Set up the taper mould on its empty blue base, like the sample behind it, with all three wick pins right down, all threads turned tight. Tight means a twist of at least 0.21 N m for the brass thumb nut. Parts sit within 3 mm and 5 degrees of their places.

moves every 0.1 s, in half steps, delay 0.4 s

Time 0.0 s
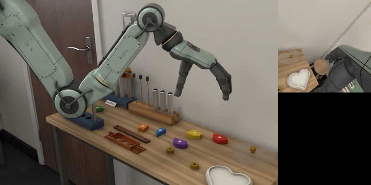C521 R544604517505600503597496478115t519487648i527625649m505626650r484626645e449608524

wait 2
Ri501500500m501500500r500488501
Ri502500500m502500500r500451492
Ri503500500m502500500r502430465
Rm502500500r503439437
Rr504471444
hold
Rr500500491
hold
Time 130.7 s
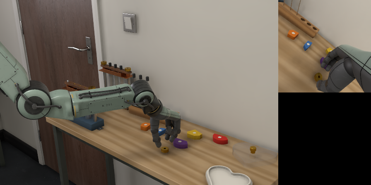C521 R518676574500600500570500572040t519526648i531586650m508585650r486548580e420607523

hold
R500500500
Rt500502500i500498500m500499500
Rt500505500i500495500m500496500
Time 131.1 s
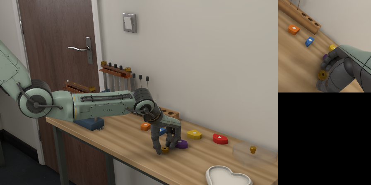C521 R518681574500600500570500572040t519526648i531586650m508585649r486548580e421606523

Ri500495500
Rt500504500i500495500m500496500
Rt500503500i500495500m500496500
Rt500503500i500495500m500496500
Rt500503500i500495500m500496500
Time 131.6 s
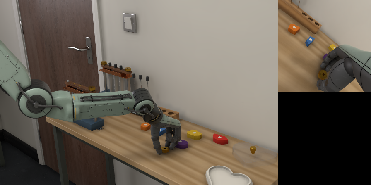C521 R518681574500600500570500572033t519530648i531582650m508582649r486548580e420606523

Rt500504500i500495500m500496500
Rt500504500i500495500m500496500
Rt500499500i500499500m500496500
Rt500501500i500498500m499500500
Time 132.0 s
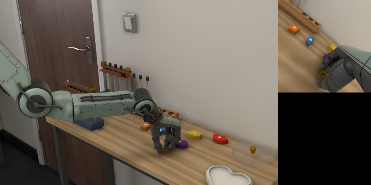C521 R518681574500600500570500572024t520533648i531576650m508578649r486548580e420606523

Rt501509498i499495499m500498499r500500499
Rt502517496i499492498m500495498r500500496
Rt502518495i499492497m500493497
Rt502517495i498490497m499492497r500500496
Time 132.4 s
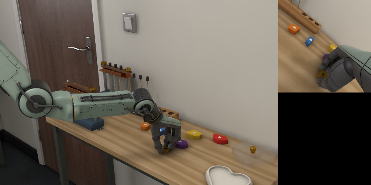C521 R518681574500600500570500572022t519533649i531574650m508575650r486548580e420606523

Rm499491497r500500497
Rt502517496i498489497r500500497
Rt502518495r500501497
Ri498489496r500501497
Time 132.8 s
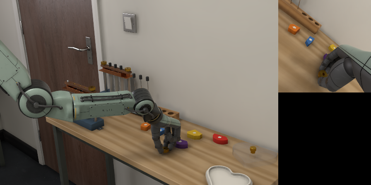C521 R518681574500600500570500572018t519536648i531573650m508575649r486548576e420606523

R500498500t502519494r500501497
R500482500t502520494r500501497
R499460501r500501497
R491440508
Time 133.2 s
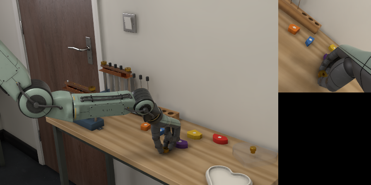C521 R518681574500600500570500572018t519536649i531572651m508574650r486549572e420606523

R481428515503498500500r500502499
R470432524509492494500
R460438531517484489500
R449438536523480486500
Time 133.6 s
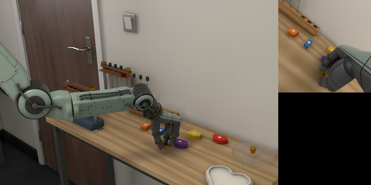C521 R517673575501600500570500572018t519536649i531573650m508574650r486550568e418607523

R442432543524480485500
R437430550523480486500
R436432552523480486500
R433440555524480485500
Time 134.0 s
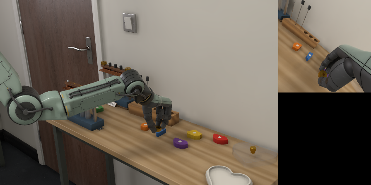C521 R509658582508599511562486577018t519536649i531573650m508574650r486552568e409612520

R430446557523480486500
R427454560517480492500
R426460564511478494500
R424470569506478497500
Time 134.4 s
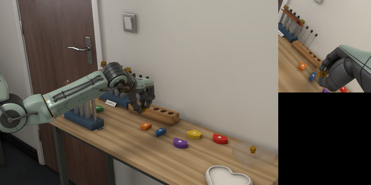C521 R493641596518593532545463582018t519536649i531573650m508574650r486552568e398616518

R424476571501480501500
R423484570500480503500
R422490571500480503500
R422492571500480500500
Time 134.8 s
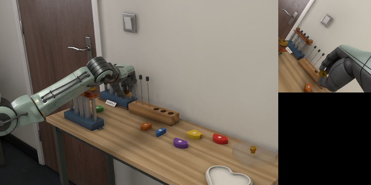C521 R479633609516590540531456584018t519536649i531573650m508574650r486552568e392617518

R422492571500480500500
R422492571496480501500
R422490574490480501500
R422490574482480501500
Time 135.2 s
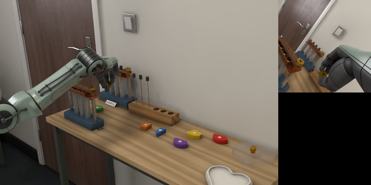C521 R461631625510591541519457589018t519536649i531573650m508574650r486552568e390617522

R420490576473480501500
R421490577470482501500
R421488577472482500500
R426488573472482500500
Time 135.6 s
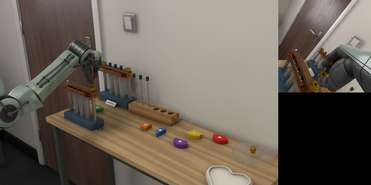C521 R443629641504594534505465594018t519536649i531573650m508574650r486552568e392615531

R432492564475482500500
R444508552480486500500
R461524538486490500500
R480530520493496501500
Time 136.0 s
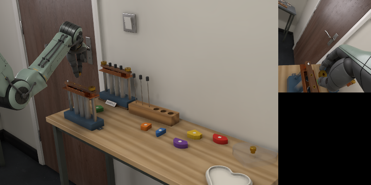C521 R425627657500599512491488599018t519536649i531573650m508574650r486552568e395607551

R494530506
R501520499
R500506497501500499500
hold
